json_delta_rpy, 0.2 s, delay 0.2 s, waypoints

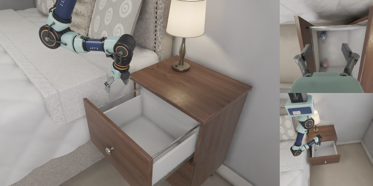R 52 -6 786, 0 35 -94, 100 0 0, 89. Base. Camera -398 -702 1309, 53 63 -56, 76 -65 0

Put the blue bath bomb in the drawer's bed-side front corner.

{"done": true}
